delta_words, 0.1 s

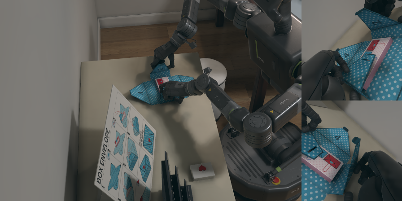R 8 1330 1423, -13 98 -17, -90 -19 -39, 24, tips 16 19 106, 16 74 108, 6 43 74, -9 40 66, -21 39 60. L 36 1338 1258, -30 95 12, 88 32 -36, 24, tips 15 -21 106, 17 -75 105, 7 -44 68, -10 -42 60, -22 -40 55. Camera 1352, -2 73 68, 100 3 0

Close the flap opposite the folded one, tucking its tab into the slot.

R left 6 up 3 near 6 tipnear 1 ccw 6 tipleft 7 open 1t500500500i499501500m500500500l500500500 L right 1 down 8 tipright 1 close 3t501499500i500502502m500500500r500500500l500500500
